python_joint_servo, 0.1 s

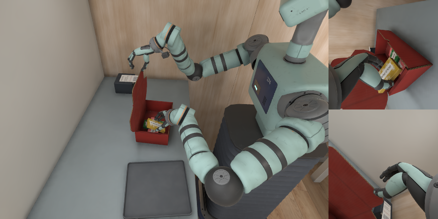R joints 63 13 -9 100 53 -131 73, 591 -113 300, 26 -1 -97, 97 -1 26, 31, tips 13 18 104, 18 61 105, 3 61 105. L joints 64 48 -70 114 51 -53 8, 494 34 96, 61 4 -79, -8 100 0, 42, tips 13 -14 104, 17 -69 105, 4 -69 105. Torso joints 290. Base. Camera 440 638 720, 3 -75 -66, -100 -6 2
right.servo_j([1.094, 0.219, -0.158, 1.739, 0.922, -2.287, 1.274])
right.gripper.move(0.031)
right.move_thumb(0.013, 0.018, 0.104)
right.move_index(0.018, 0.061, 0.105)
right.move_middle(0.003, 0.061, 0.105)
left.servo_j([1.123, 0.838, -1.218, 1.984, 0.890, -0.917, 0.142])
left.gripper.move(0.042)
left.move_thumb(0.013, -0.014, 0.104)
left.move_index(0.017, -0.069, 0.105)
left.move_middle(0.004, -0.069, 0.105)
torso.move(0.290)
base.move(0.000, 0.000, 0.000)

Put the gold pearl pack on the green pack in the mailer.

right.move_thumb(0.013, 0.017, 0.104)
left.servo_j([1.164, 0.799, -1.230, 1.942, 0.947, -0.919, 0.127])
left.gripper.move(0.027)
left.move_thumb(0.015, -0.044, 0.095)
left.move_index(0.017, -0.048, 0.101)
left.move_middle(0.004, -0.058, 0.103)
